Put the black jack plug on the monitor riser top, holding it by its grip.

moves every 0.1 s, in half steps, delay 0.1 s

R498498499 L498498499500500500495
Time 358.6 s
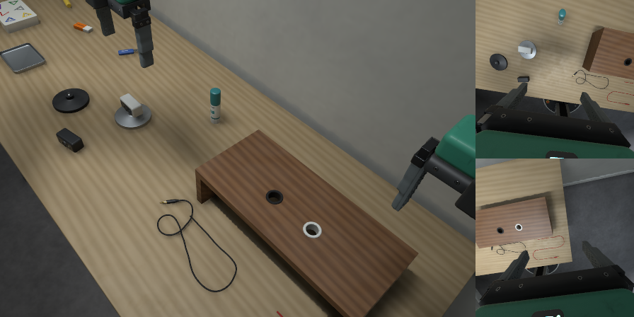C548 R560587304500600500567500426110e548571219 L459593394500600500567500426110e378577418

L501504492500502500500e500496500
L507510483501506498486e500488500
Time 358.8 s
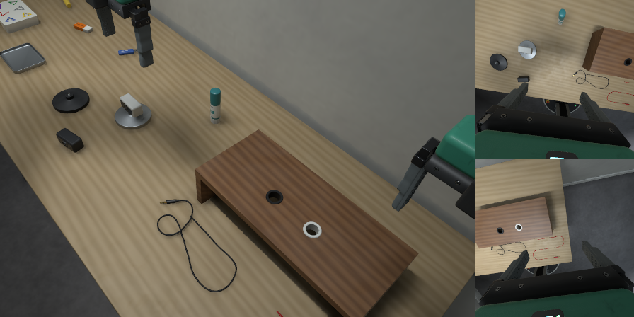C548 R561587304500600500567500426110e548571219 L459593394500600500567500426105e378577418

L515528469503512497500e503476499
L523548455504518495486e498466499
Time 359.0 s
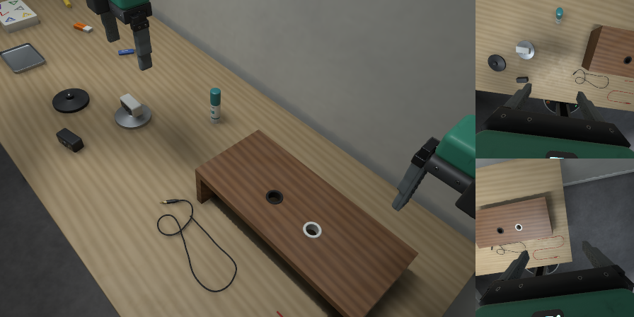C548 R560587304500600500567500426110e548571219 L461596391500600501564500423093e378574418

L526568448505522493500e507484499
L526576448503524493487e518516499
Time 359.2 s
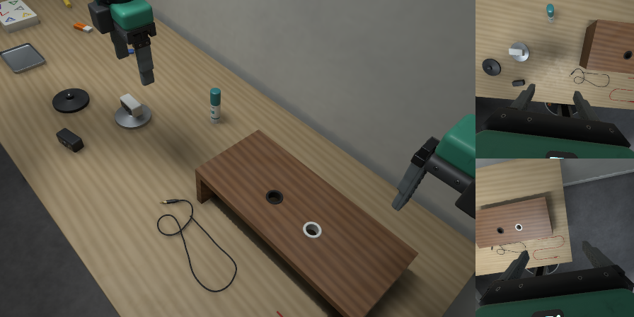C548 R560587304500600500567500426110e548571219 L463601387502600502559501419079e378572418

L524584452503524493500e522536498
L523588455503524493486e522542498
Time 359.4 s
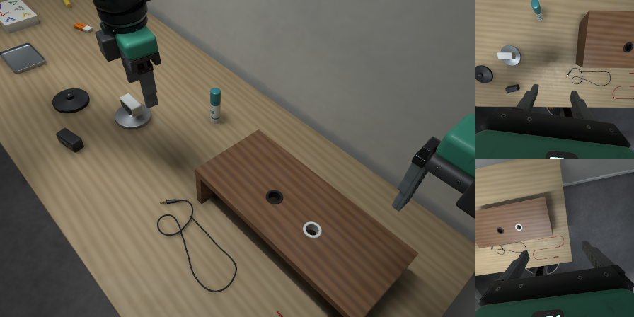C548 R561587304500600500567500426110e548571219 L466609382504600503552500414066e379573418

R496498498 L519590458503526493500
L518586462503526493487
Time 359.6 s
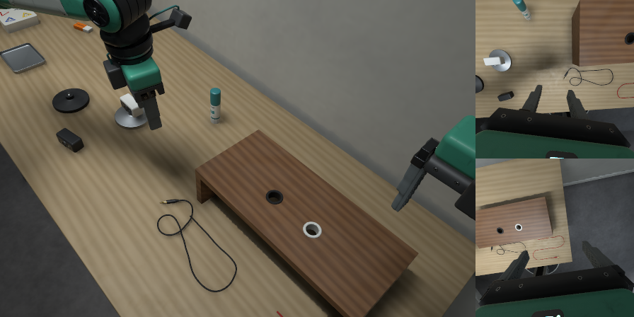C548 R561587304500600500567500426110e548571219 L469621376508600504542500409052e383579417

L516590466504526491500
L515592467504524491495
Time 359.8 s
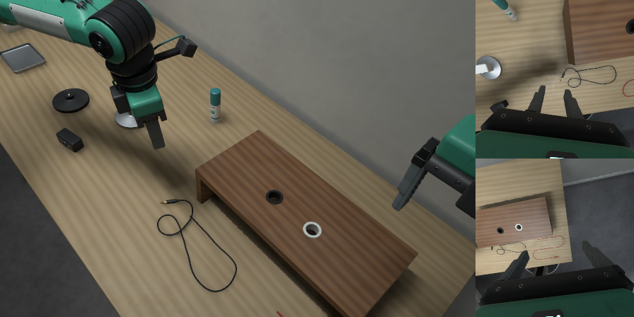C548 R560587304500600500567500426110e548571219 L470628373510599504535500406039e383582417

L514594471501524492500
L512592477501524492500e505544493
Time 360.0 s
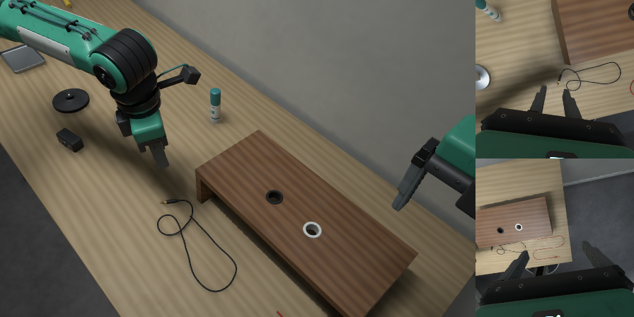C548 R560587303500600500567500426110e548571219 L472638370513599504527501404034e385587416

L507582483500516494500
L503568488
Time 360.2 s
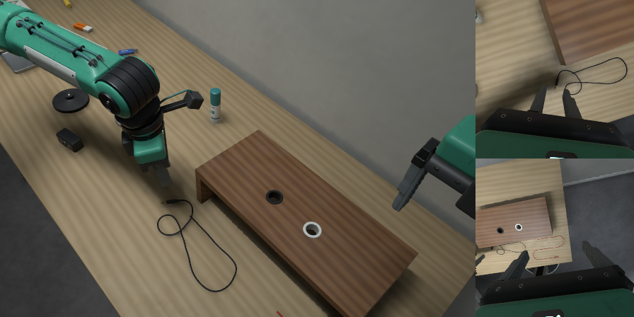C548 R560587303500600500567500426110e548571219 L473648368516599503519500402034e385592416

L500550494501502498500
L499532497
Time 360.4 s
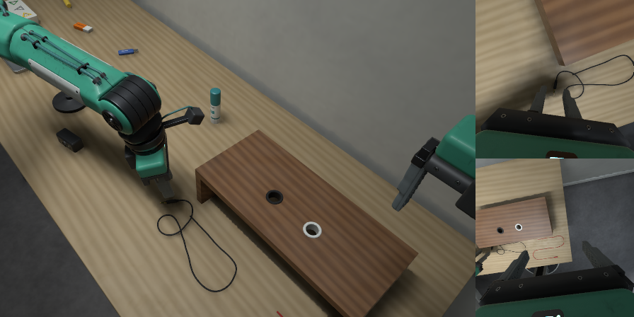C548 R560587303500600500567500426110e548571219 L474656367517599503517500402034e385597415

L498516499
hold
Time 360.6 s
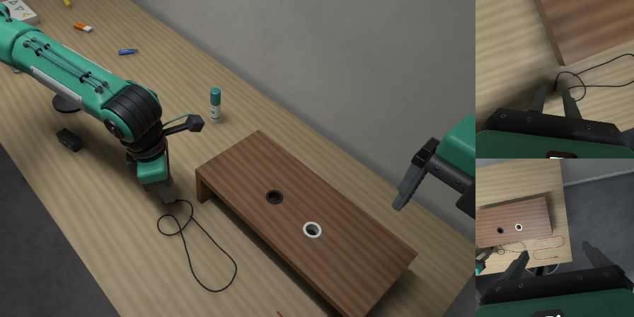C548 R560587303500600500567500426110e548571219 L474658367517598503517500401034e385598415

hold
hold
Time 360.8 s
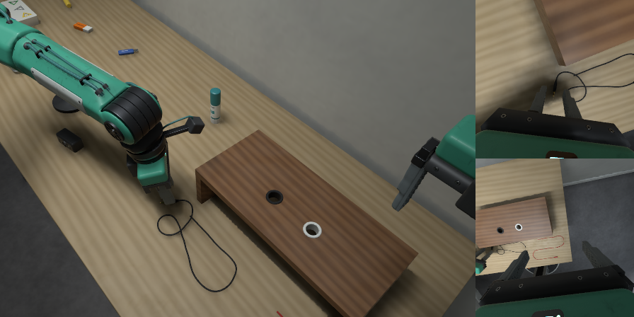C548 R560587303500600500567500426110e548571219 L474658367517598503517500401034e385599415

hold
hold
L497496501
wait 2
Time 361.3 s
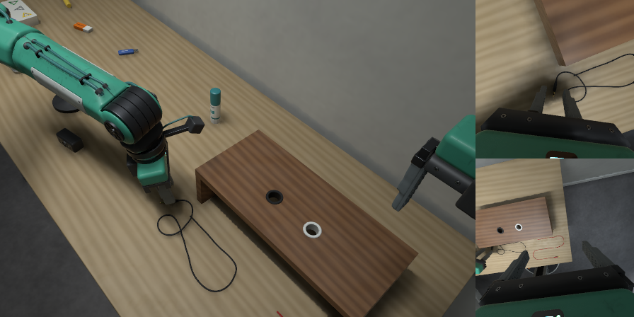C548 R560587303500600500567500426110e548571219 L474658367517598503517500402034e385598415

hold
L499506497
L499512497500500500494
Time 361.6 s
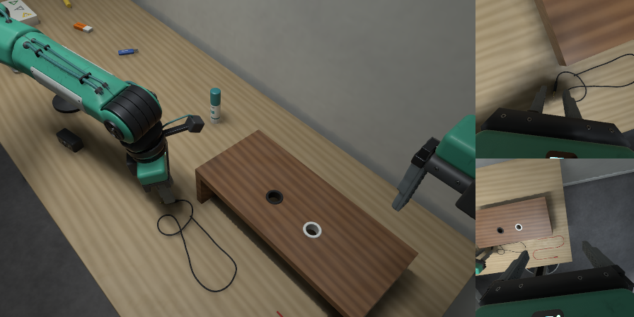C548 R560587303500600500567500426110e548571219 L474658367517598503517500402034e385599415

L499522497
L499526497
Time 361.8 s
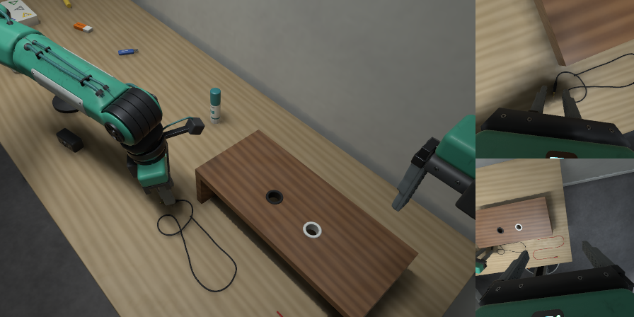C548 R560587303500600500567500426110e548571219 L474659367517598503517500402028e385600414

L499526497
L498520499498498499500
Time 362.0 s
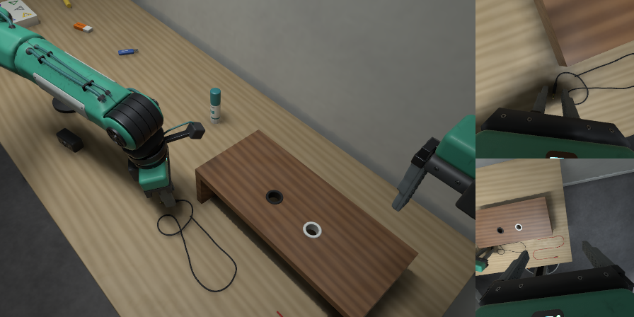C548 R560587303500600500567500426110e548571219 L474662366517598503517500402028e386601414

L498514499
L498508499500500500500
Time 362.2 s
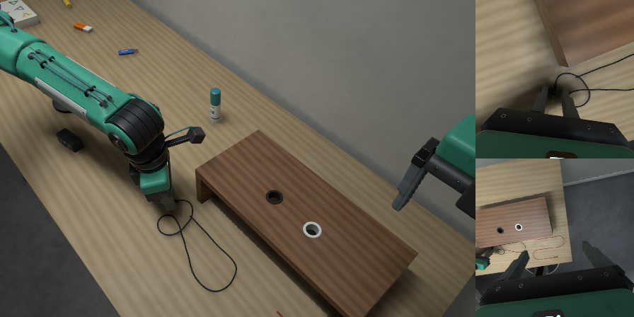C548 R560587303500600500567500426110e548571219 L474664366517598503518500402028e385602414

hold
hold
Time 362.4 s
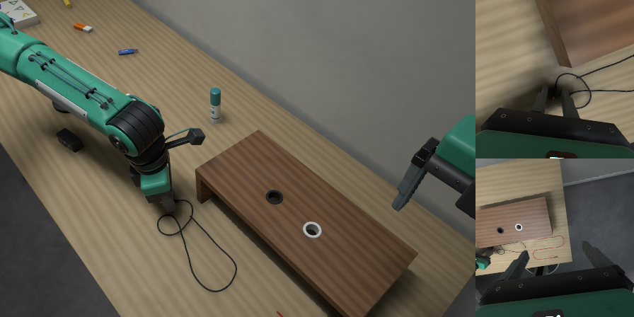C548 R560587304500600500567500426110e548571219 L474665366517599503518500402028e385603414

L498498499500500500472
hold
